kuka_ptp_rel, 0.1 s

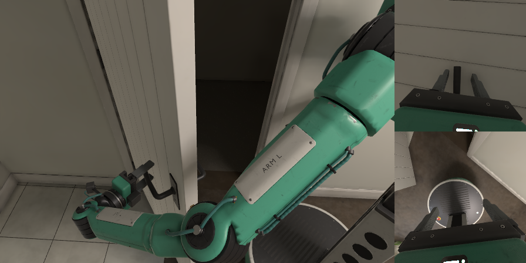R joints 11 23 -78 82 17 -63 71, 257 -88 715, 0 0 -100, 0 -100 0, 110. L joints 7 54 -18 50 -39 98 -35, 448 522 1025, 20 -97 -15, -4 -16 99, 55. Torso joints 918. Camera -5 720 1721, 51 -44 -74, -66 -75 -1

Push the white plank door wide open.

L: PTP_REL {A1 0.25, A2 0.20, A3 -0.02, A4 -0.94, A5 0.01, A6 0.85, A7 -0.32}
